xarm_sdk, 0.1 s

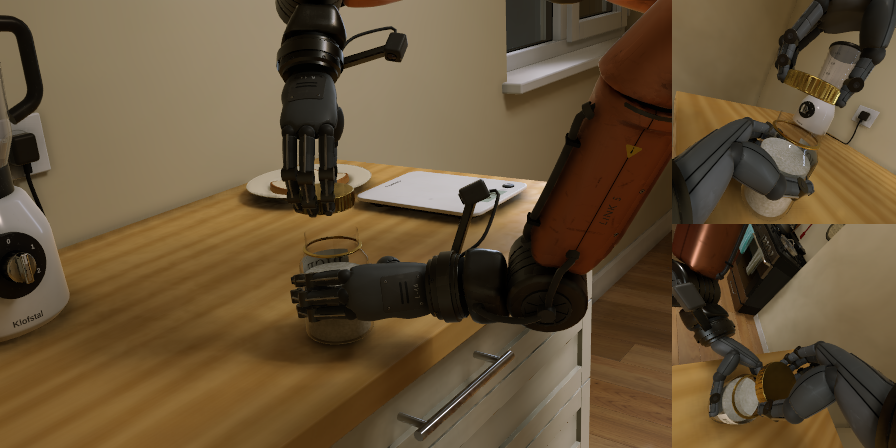R 619 -92 1054, -1 0 -100, 22 98 0, 51, tips 11 8 104, 18 71 105, 3 72 105, -11 67 102. L 623 -108 961, 49 -84 -23, -87 -48 -10, 58, tips 13 -4 104, 17 -75 105, 3 -74 105, -11 -75 102. Camera 655 599 1250, -6 -95 -31, -99 9 -9
right.set_servo_cartesian([618.8, -91.6, 1054.5, 179.9, -0.5, 167.5])
right.set_gripper_position(541)
right.move_thumb(10.9, 7.7, 104.4)
right.move_index(17.9, 70.8, 105.2)
right.move_middle(3.0, 72.4, 105.3)
right.move_ring(-10.7, 67.1, 101.9)
left.set_servo_cartesian([622.8, -107.6, 960.9, -155.6, -75.6, -84.7])
left.set_gripper_position(617)
left.move_thumb(13.1, -3.7, 104.3)
left.move_index(17.1, -75.3, 105.0)
left.move_middle(3.2, -74.3, 105.4)
left.move_ring(-10.5, -75.0, 102.1)

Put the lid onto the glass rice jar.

right.set_servo_cartesian([618.3, -92.8, 1052.3, 179.9, -0.5, 167.5])
right.set_gripper_position(384)
right.move_thumb(13.6, 51.1, 89.6)
right.move_index(16.9, 43.9, 100.3)
right.move_middle(3.2, 57.0, 102.3)
right.move_ring(-10.4, 61.5, 101.2)
left.set_servo_cartesian([622.5, -107.3, 961.3, -155.5, -75.7, -84.9])
left.set_gripper_position(464)
left.move_thumb(14.6, -48.6, 92.4)
left.move_index(16.6, -52.0, 103.4)
left.move_middle(3.5, -61.1, 103.4)
left.move_ring(-10.5, -67.7, 102.1)
